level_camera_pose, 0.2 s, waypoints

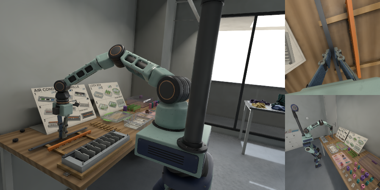R -426 415 857, 0 100 0, 89 0 -46, 15. Base. Camera 1211, 1 17 98, 100 -8 0
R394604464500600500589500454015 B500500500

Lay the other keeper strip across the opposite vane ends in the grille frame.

R394602464500600500589500454000
